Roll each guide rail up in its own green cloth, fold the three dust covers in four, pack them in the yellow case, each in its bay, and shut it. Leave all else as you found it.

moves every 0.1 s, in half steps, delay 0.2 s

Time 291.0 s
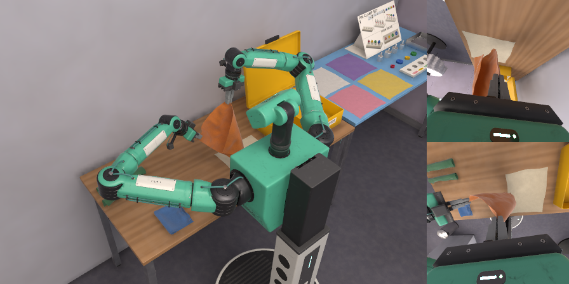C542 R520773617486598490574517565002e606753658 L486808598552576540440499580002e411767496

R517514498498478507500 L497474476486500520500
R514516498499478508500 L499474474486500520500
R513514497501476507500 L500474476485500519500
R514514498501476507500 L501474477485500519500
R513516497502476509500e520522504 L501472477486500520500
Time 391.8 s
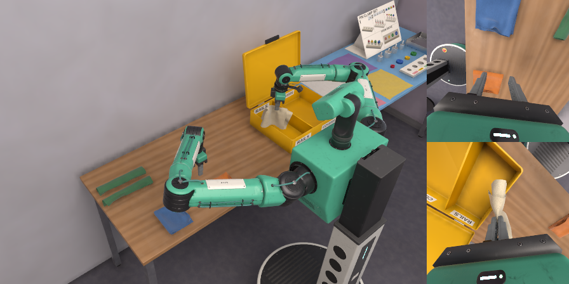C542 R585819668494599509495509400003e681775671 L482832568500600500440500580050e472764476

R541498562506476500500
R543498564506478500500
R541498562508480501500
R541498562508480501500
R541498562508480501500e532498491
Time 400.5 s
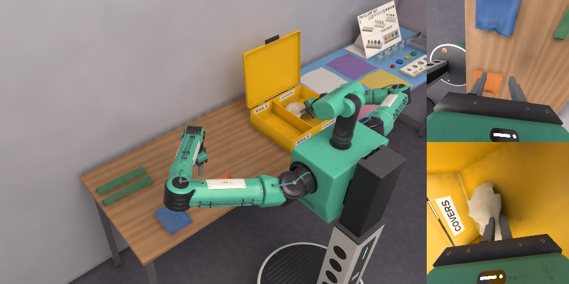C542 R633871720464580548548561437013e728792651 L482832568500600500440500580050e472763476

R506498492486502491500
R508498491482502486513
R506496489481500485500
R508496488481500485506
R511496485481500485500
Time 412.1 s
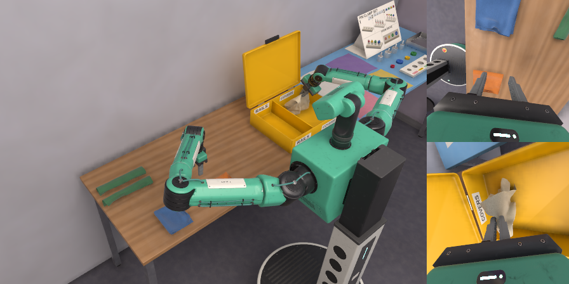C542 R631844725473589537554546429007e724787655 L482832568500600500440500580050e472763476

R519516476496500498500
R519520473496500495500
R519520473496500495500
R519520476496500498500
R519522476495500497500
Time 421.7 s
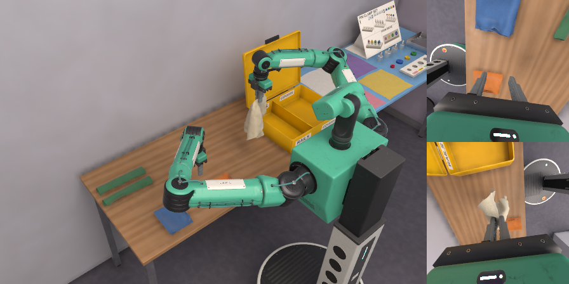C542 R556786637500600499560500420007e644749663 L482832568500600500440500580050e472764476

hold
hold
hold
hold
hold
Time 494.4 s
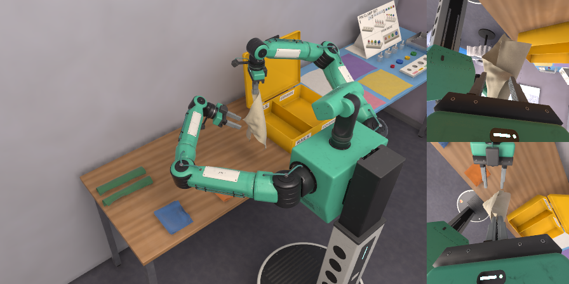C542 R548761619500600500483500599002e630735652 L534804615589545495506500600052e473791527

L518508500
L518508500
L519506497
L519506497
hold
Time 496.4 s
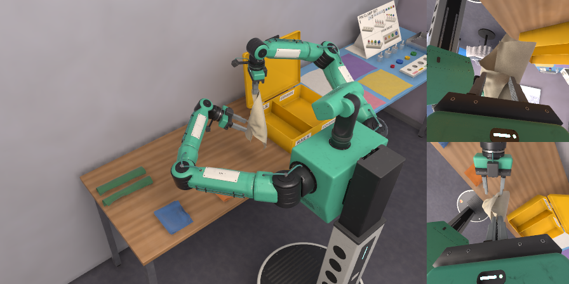C542 R548761619500600500483500599002e630735652 L540807615589545495506500600052e474794527

hold
R503498497500498503500 L491492502500500500497
R503498495500496506500 L481484506e501488507
R503498495500498506500 L478482509500500500497
R502500493498498507500 L480484507500500500494
R503500492498496507500 L480484504
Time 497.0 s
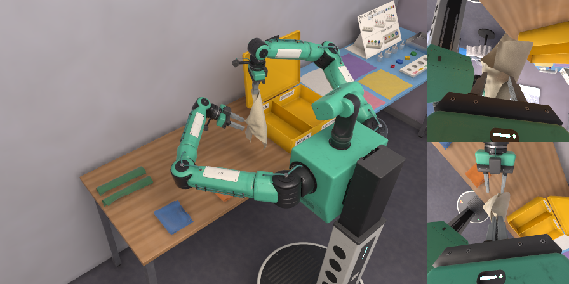C542 R548761619497600500482500598002e631736653 L536804616589545495506500600046e474792528

R505498493500496506500 L481486503500500500497
R502498493500498506500 L483488499
R502498493497498505500 L486490496
R505498493498496507500e508502506 L488492495
R505498493498496507500e511502506 L489494494
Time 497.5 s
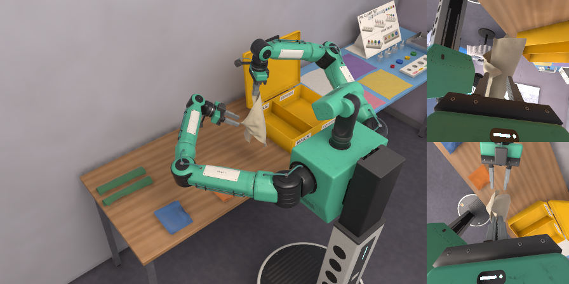C542 R548761617492600498480500598002e632737654 L530801617589545495506500600040e474790528

R503498492497496508500 L491494492
R502500490497496508500 L491494492
R503500492497496508500 L491494492
R505498493498496510500 L491494489500502500500
R503496492498496510500 L492494491
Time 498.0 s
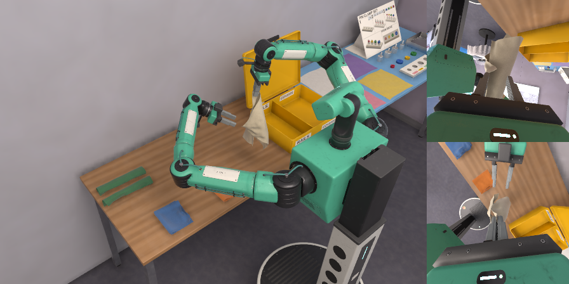C542 R548761615484599495476501597002e635738656 L526800615589545495506500600040e473790526

R505498490498494507500 L492494494500502503497
R503500492498494507500 L491496492
R503498492497496508500 L492496491e499492498
R505498490497496508500 L492496491
R505498490498496510500 L492494491502502499500
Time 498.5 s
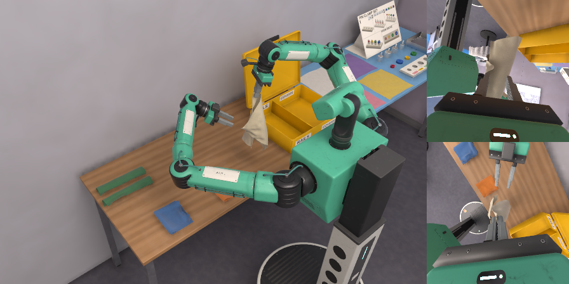C542 R549761613477597493472501596002e638740658 L523799613589546493507501600037e473789524

R505498490498496510500 L492496491
R505498490497496508500 L491498492
R505498490498496507500 L492498491
R505498490498496507500 L492496491500502500497
R504498489497496508500 L492496491500502500497
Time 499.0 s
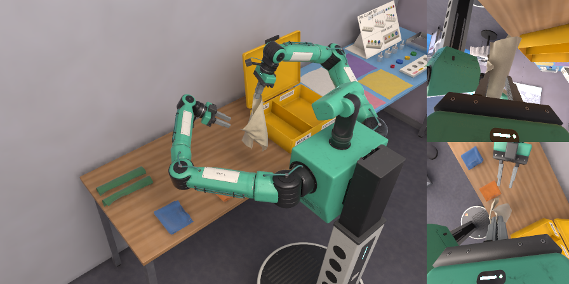C542 R549761610469595490468500595002e640743660 L520799611589545493508500600037e472789523

R505498490497496508500 L493498492
hold
R503498497500498503500
hold
hold
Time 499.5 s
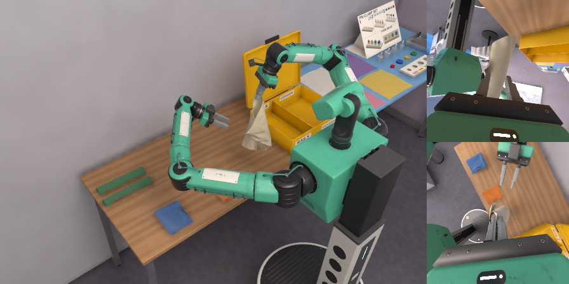C542 R549761609465593487466500594002e642744661 L518799609589545492509500600034e472789522

hold
hold
hold
hold
hold
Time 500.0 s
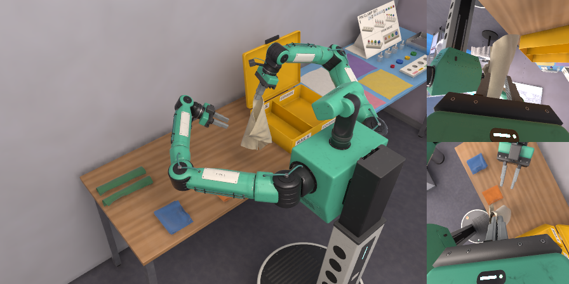C542 R549761609464593487466500594002e642745661 L518799609589545492509500600034e472789522

R503498497
Re500494497
hold
hold
hold
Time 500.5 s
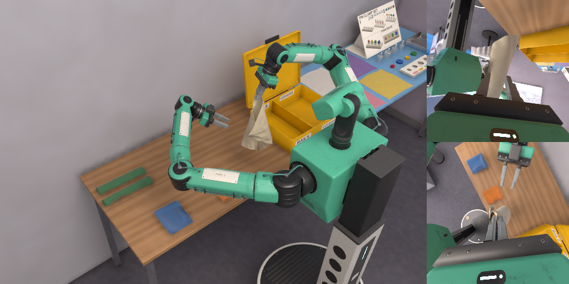C542 R549761608465593487466500594002e642743661 L518799609589545492509500600034e472789522

hold
hold
hold
hold
hold
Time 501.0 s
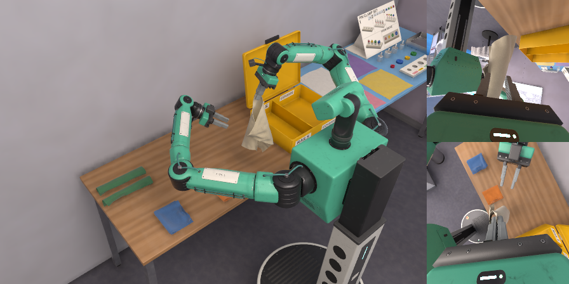C542 R549761609465593487466500594002e642743661 L518799609589545492509500600034e472789522

hold
hold
hold
hold
hold
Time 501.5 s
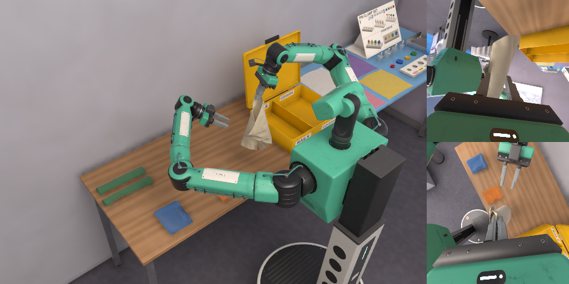C542 R549761609465593487466500594002e642743661 L518799609589545492509500600034e472789522

hold
hold
hold
hold
hold
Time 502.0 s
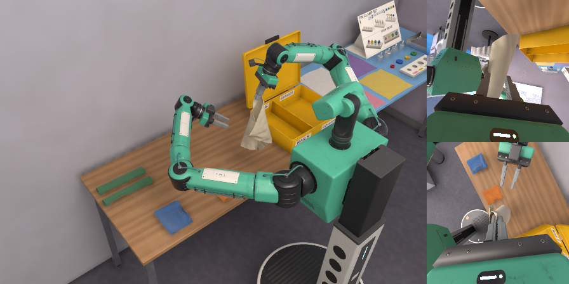C542 R549761609465593487466500594002e642743661 L518799609589545492509500600034e472789522

hold
hold
hold
hold
hold
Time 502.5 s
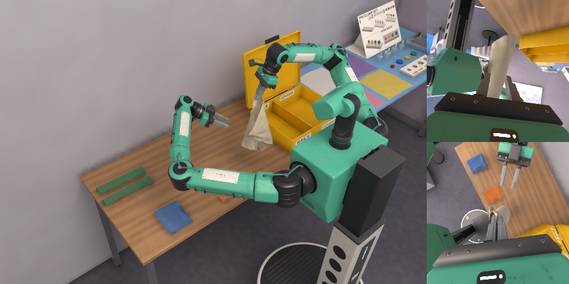C542 R549761609465593487466500594002e642743661 L518799609589545492509500600034e472789522

hold
hold
hold
L512500489510504499500
L523504480521506497500
L524506476524506494500
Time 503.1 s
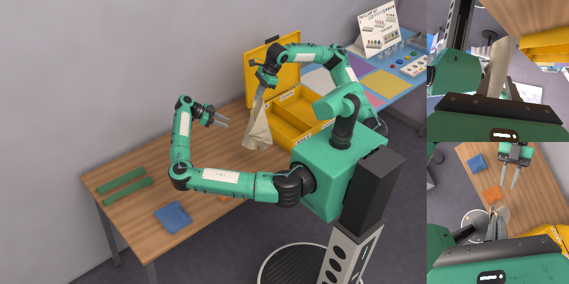C542 R549761609465593487466500594002e642743661 L519799609589545492510497599034e472790521

L524506476524506494500e496516474
L523506477523506496500
L524506479523506496500
L524506479524506494500
L524506476524508494500
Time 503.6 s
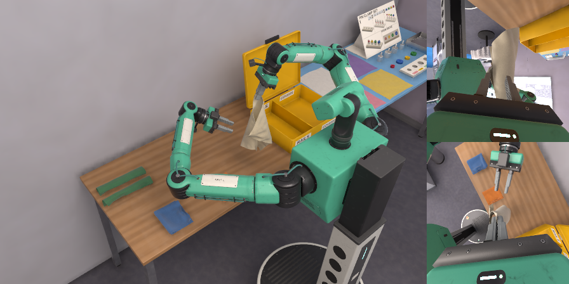C542 R549761608464593487466500594002e642743661 L525801602591542497515474595034e470795513

L524504476523508496500
L524504479523506496500
L528508486e501510492
L530510495504502499500e500504500
L530510500
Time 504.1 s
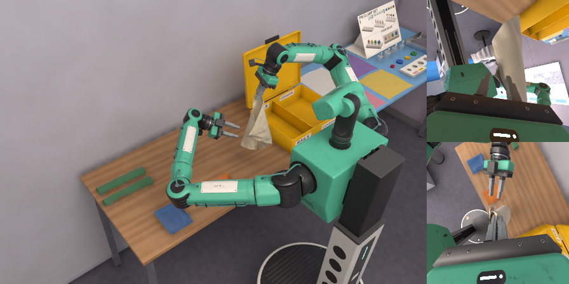C542 R549761608464593487466500594002e642744661 L531803597592539500519455587034e470800506

L533510501
L531510499
L530510498
L531510499
L530508500
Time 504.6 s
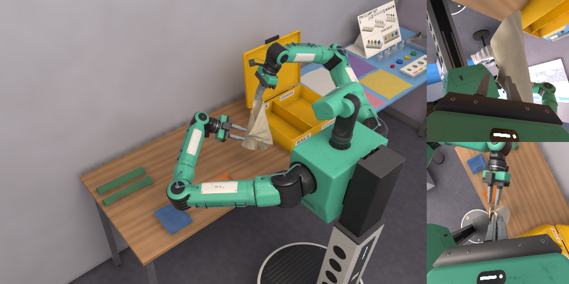C542 R549761609464593487466500594002e642744661 L539806597592538500519454587034e471801508

L518504500
hold
hold
hold
hold
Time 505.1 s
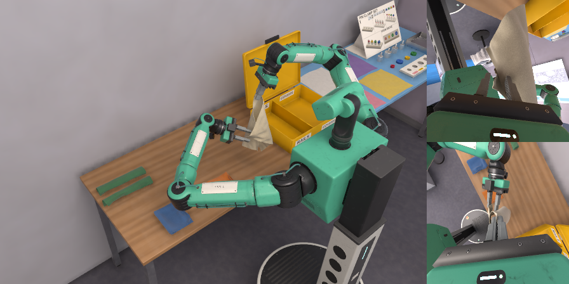C542 R549761609464593487466500594002e642744661 L543808597592538500519454587034e471803508

hold
hold
hold
hold
hold
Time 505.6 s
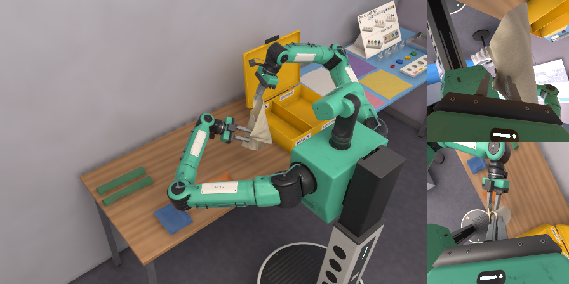C542 R549761609464593487466500594002e642744661 L543808597592538500519454587034e471803508

hold
hold
hold
hold
hold
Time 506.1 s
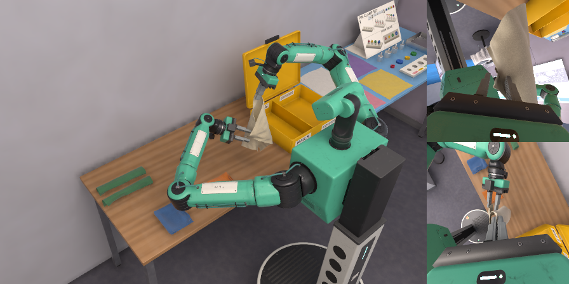C542 R549761609464593487466500594002e642744661 L543808597592538500519454587034e471803508

hold
hold
hold
L504500499500498500490
L504500499500498500478
hold
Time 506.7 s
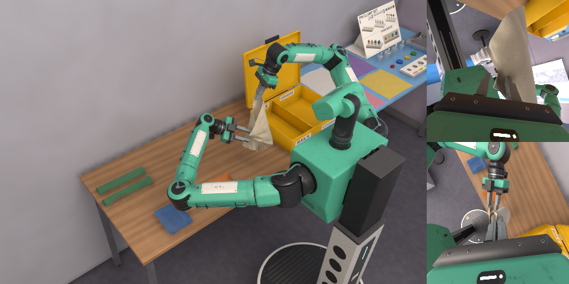C542 R549761609464593487466500594002e642744661 L543808597592538500519454587028e471803508

L502498499500500500488
hold
hold
hold
hold
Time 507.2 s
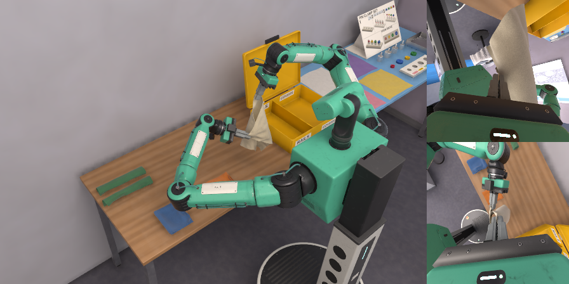C542 R549761609464593487466500594002e642744661 L543808597592538500518454587002e471803508

hold
hold
hold
hold
hold
R503498500500514497500 L502500499494494502500
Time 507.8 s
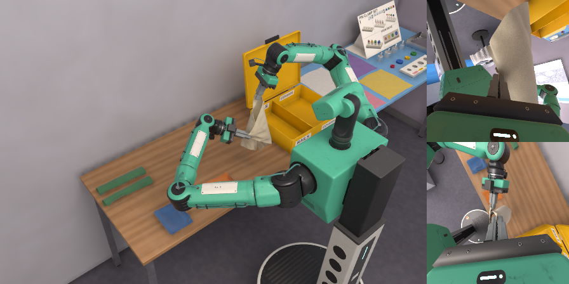C542 R549761609464593487466500594002e642744661 L543808597592538500518454587002e471803508

R504500502499526496500 L500500500487490506500
R506500500499530496500 L497500500487488509500
R507498499502530496500 L498500501487488509500e496478495
R507500502502530496500 L500498500487488506500
R507502502499530496500 L499498498487488506500
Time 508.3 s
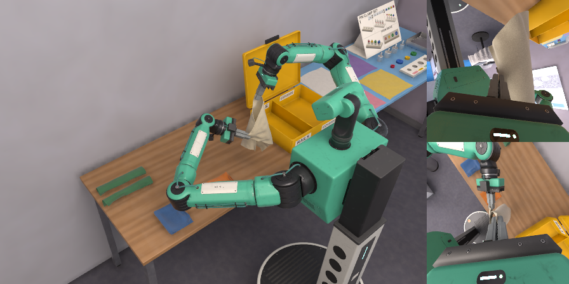C542 R550761609466594493484501599002e642740659 L542808597590543504514463592002e470799506

R507502502499530496500 L498498501487488509500
R508502503499532496500e502478487 L498498501487488509500
R510502502499532496500 L499498498485488508500
R510500502499530496500 L500496497485488508500
R508500503500530494500 L500496500488488508500
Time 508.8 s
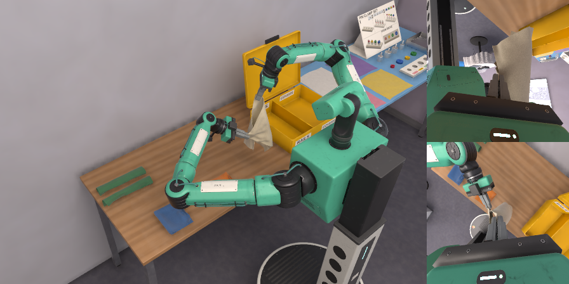C542 R551762610469595502514502599002e643734656 L541808597586550508505476597002e469795505

R510502505500530494500 L500496500488488508500
R510504505500530497500 L499498498485488508500
R511504504500530497500 L499498498485488508500
R511504504499530496500e498482489 L502496499487488509500e498476501
R511504504499530496500 L502496499487488509500
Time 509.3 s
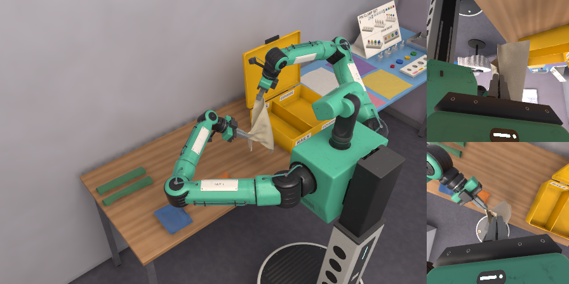C542 R553764611476596511545501590002e642730654 L540808597581558511494490599002e469790504

R511502504499532496500 L499496498487488509500
R510504505499530496500 L499496498488490508500
R510504505499530496500 L499496498491490508500
R512506505497530497500 L500496500494490511500
R515506505496530498500e507494496 L500494500496492514500
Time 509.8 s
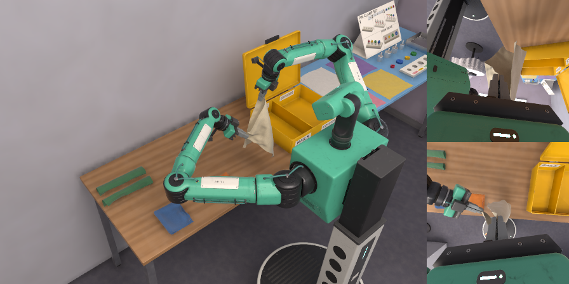C542 R555765612483597515566500575002e642726651 L540807597575565512485500599002e468785504

R518506508496530498500e509494498 L500494500496492514500
R516506510497532500500e508496501 L500494497495492512500
R516510510496530498500e508500503 L499494498496492511500
R519512510496530498500e510502505 L499494498498492513500
R519510510496530498500e511502504 L500494497498492513500
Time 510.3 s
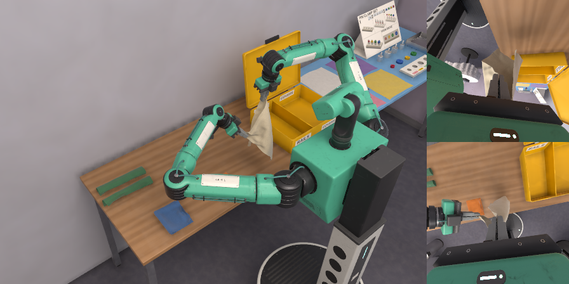C542 R558767614490598515586501552002e644725651 L539806597566574515476502597002e468780504

R521510511496530498500e512502505 L500492497496492514500
R521512511496530498500e512502505 L497492497495492512500
R521512511496530498500e512502505 L499492498495494512500
R521514511496530498500e514504507 L500492497498494513500
R521514511496532498500e514504507 L500490497498492513500
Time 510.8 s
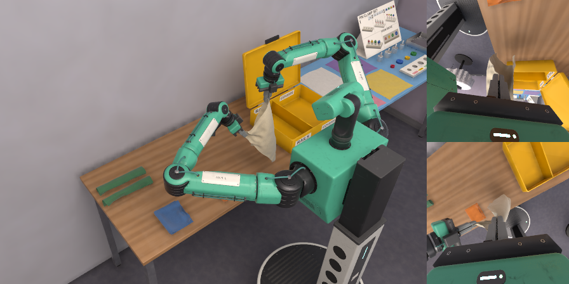C542 R563771618496599513597501525002e648725651 L537805596555582517469502595002e469774505

R521514511496530498500e514504507 L499490498496492514500
R519514510497530500500 L499490498495492512500
R519512510497530500500 L500490500495492512500
R519512510497530500500 L500490497493492514500
R519514510496530501500 L500490497492490515500
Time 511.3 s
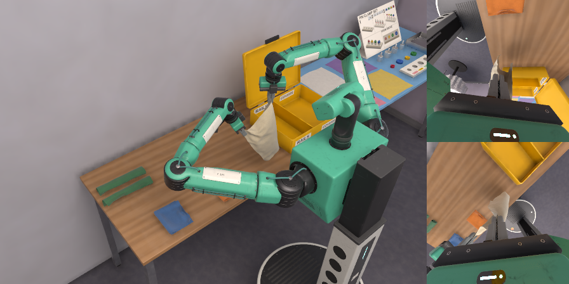C542 R567775621500599510600500496002e652725653 L536803596544588517462501593002e470769507

R518516508496530501500e517502504 L500490497492490515500
R516516510497532503500 L500488497492492515500
R516514510497532503500 L500488497492492515500
R518516511498530501500 L500486497492492515500e510468520
R516518510498530501500 L500486497490490516500e512462519
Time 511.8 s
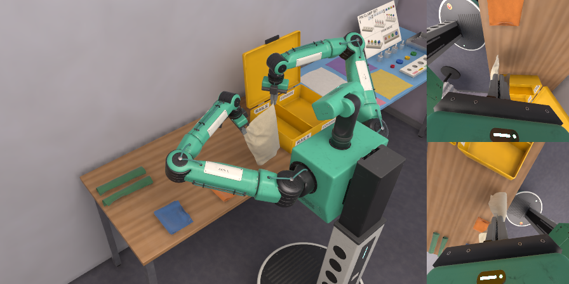C542 R571780624501600506594501466002e658726654 L536800596530595513455502589002e471762511

R518516508497530503500 L500486497490490516500e511468522
R519516510497530503500 L500484497492492515500
R516518510497532503500 L500484497492492515500
R516520510498532501500 L500484497492490515500
R516520510498530501500e517502501 L500484497492490515500
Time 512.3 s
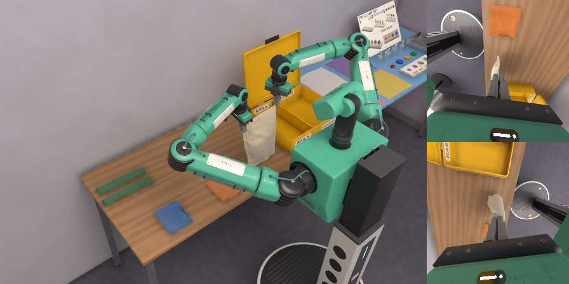C542 R576785627501600503580501440002e663727656 L535796595514599507447501585002e475753517

R516518510497530503500 L502484496490492516500
R515516508497528503500 L502484496492492515500
R510512505498518501500 L502488499495494510500
hold
R500498497
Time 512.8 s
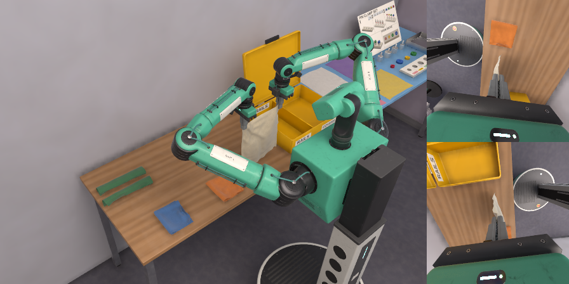C542 R580791630500600500561500420002e668729656 L535792595500600500440500580002e479746522

hold
hold
hold
L502500496
hold
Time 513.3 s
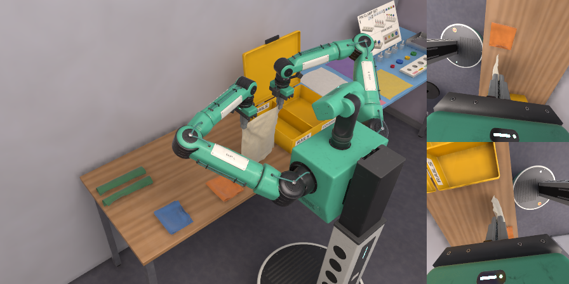C542 R580791630500600500560500420002e668729656 L535792595499600500440500580002e479746522

hold
hold
hold
hold
hold
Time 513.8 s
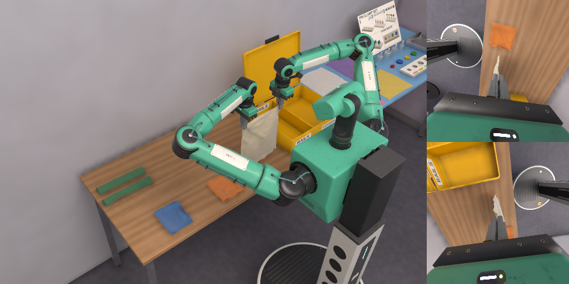C542 R580791630500600500560500420002e668729656 L535792595499600500440500580002e479746522

hold
hold
hold
hold
hold
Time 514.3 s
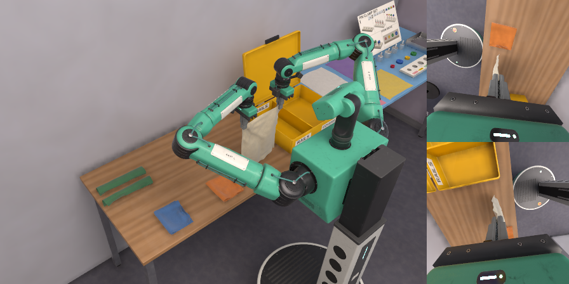C542 R580791630500600500560500420002e668729656 L535792595499600500440500580002e479746522

hold
hold
hold
R526500469493500495500 L522498467495500494500
R549500441486500491500e516500500 L544500438488500489500e495500486
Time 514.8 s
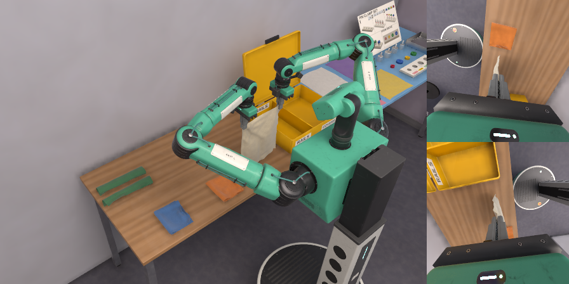C542 R580791630500600500560500420002e668729656 L535792595499600500440500580002e479746522

R557502431485500489500e517498498 L550502427485500489500e497498484
R555504435485502489500e513502499 L547504429485500489500e495502488
R548506442484502488500e508506503 L544506438484500488500e495508491
R542508447484500488500e504508505 L540508443484500488500e496508495
R538510453484500488500e502510506 L536510450484500488500e495510497
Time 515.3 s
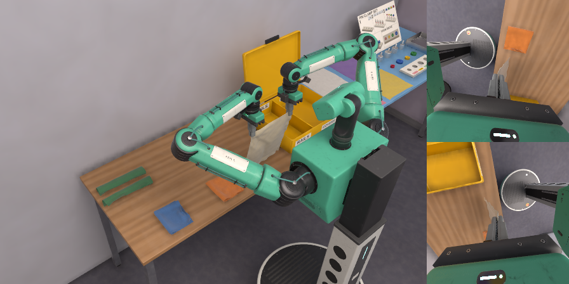C542 R592792615508599489559486420002e673728656 L546793579508599489441514579002e477746518

R535510458485500489500 L531510457485500489500
R526510469485500489500 L523510466485500489500
R518512478485500489500 L516512475487500488500
R511518488 L508518488491500492500
R506524492497500497500 L505524493
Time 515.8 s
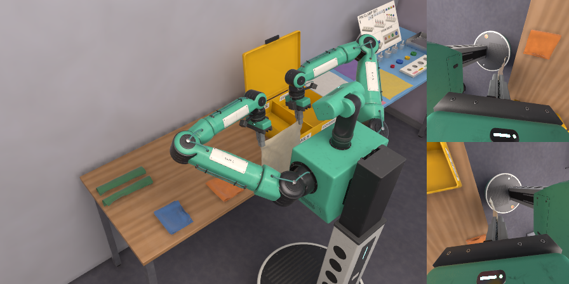C542 R601795604519595475557469424002e673732658 L554796567519595475443531576002e476750517

R505532496 L505530493
R505538496e491512508 L503538495
R505544496e490512506 L502546496
R503550497e487518509 L503550497
R503552497e485524513 L502552499
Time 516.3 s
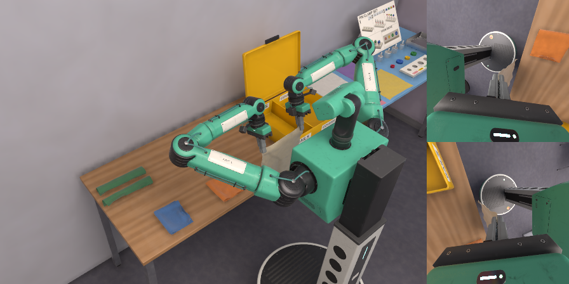C542 R602804603521594472556465425002e670735660 L555805566521594473444535575002e475755519

R503554497e482524513 L502554499
R503556497e484522512 L502556496
R503556497 L502556496
R503554497 L502554499e497526508
R503552497 L502552499e498526510
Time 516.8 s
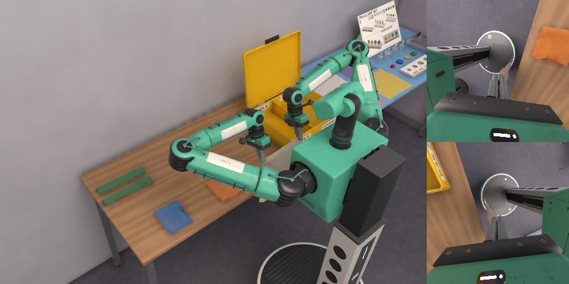C542 R602820603521594472556465425002e666742663 L555821566521594472444535575002e473763521

R502550499 L502550499e497528508
R498548501 L500550500e498524507
R498550504 L497552503
R497550505 L495550507
R494552508e482526510 L492550509
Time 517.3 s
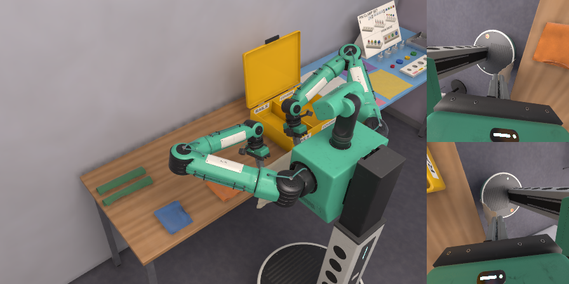C542 R602835603521594472556465425002e661749666 L555836566521594472444535575002e473770523

R492552512e480526507 L491552511
R492550512e483530507 L491550514
R491546514e485530508 L491546514
R489542515e483526505 L489542515
R489538515 L488538516
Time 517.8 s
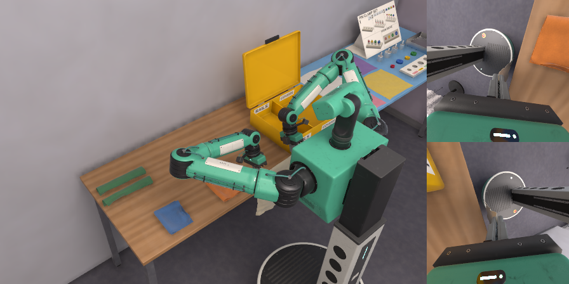C542 R599850606521594472556465425002e655757668 L552851569521594472444535575002e473778526

R487536519 L486534520501500502500
R483532523501500502500 L483532523
R480532528503500503500 L480532528503500503500
R477530534 L475530532
R474528537501500502500e484518500 L472528538503500500500
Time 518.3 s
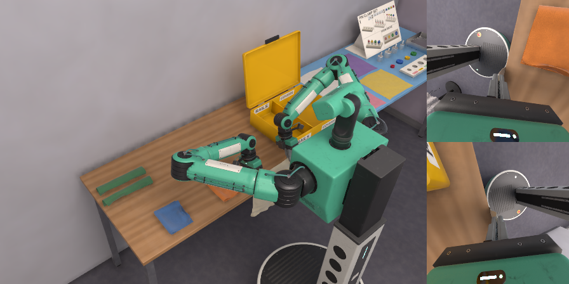C542 R595860612521594473556466424002e652763669 L548861575521594473444534575002e474784528

R471524539503500503500 L472524541503500500500
R471518539 L471518539503500503500
R471512539 L471512539503500503500e505500514
R471508539504500502500 L471508539503500503500
R472506538505500503500 L472506538504500505500
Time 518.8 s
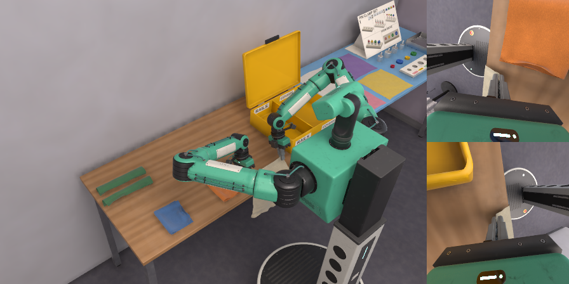C542 R587867623519595474556468424002e649768669 L540868586519595475443532576002e475786532

R472506538 L472504538505500503500
R472504538504500502500e485506498 L472502538504500502500
R471504539505500503500e480504496 L472504538503500503500
R469504541504500505500e480504496 L471504539504500505500
R471504539504500505500e485510498 L471502539505500503500
